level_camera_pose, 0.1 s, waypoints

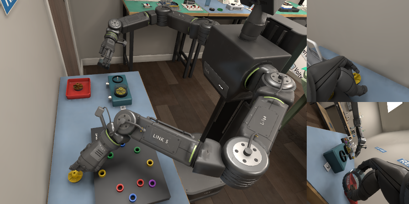R -181 502 770, -36 78 -51, 28 -43 -86, 52, tips 12 7 104, 20 71 105, 5 72 105, -9 37 47, -18 35 43. L -170 530 277, -60 77 21, 34 1 94, 24, tips 12 -14 105, 12 -64 106, 5 -36 62, -9 -34 56, -18 -33 50. Base. Camera 582, 7 69 72, 99 -11 0
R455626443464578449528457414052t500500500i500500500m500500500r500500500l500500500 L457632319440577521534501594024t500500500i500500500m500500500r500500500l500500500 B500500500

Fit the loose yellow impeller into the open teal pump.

R455626443465579450528458414036t501520498i499490500m500491499l501499500 L460634311439577518528500596024m500500499r500500499
